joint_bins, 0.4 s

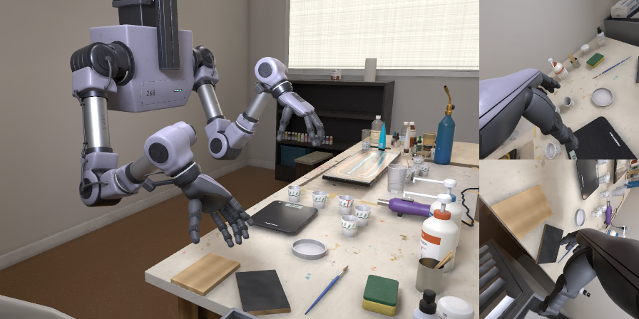R joints 12 15 115 29 -94 -94, 528 -325 147, 58 -37 -73, 6 91 -41, 96, tips 15 -19 119, 27 113 120, 5 113 121, -17 113 118, -41 109 98. L joints 28 -15 124 164 113 171, 510 97 288, 0 0 -100, -100 0 0, 96, tips 15 12 123, 26 -105 124, 5 -106 125, -16 -106 122, -40 -102 103. Torso joints 663. Base. Camera 963 -888 510, -54 80 -26, 83 55 -1

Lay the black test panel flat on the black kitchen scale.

151 119 86 144 129 198 255 128 128 128 128 128 128 128 128 128 128 128 128 128 128 128 128 128 128 128 128 128 255 128 128 128 128 128 128 128 128 128 128 128 128 128 128 128 128 128 128 128
